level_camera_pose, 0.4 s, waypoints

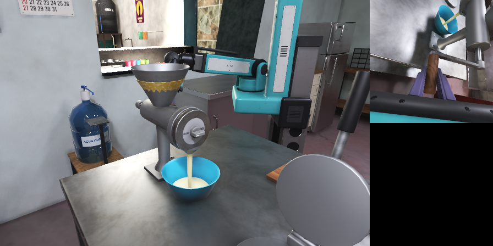R -79 306 945, -6 71 -71, -67 -56 -50, 25. Camera 445, 0 36 93, 100 1 0
R480577486494571429433444450025

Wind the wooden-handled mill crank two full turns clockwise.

R479550485494570429433444450015
